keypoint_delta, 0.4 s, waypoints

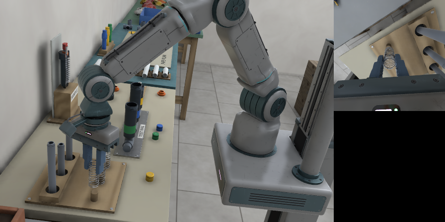R -121 533 730, 0 100 0, -89 0 46, 25. Camera 1469, 5 44 90, 99 -12 0

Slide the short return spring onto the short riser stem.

R396404575500500514503501483
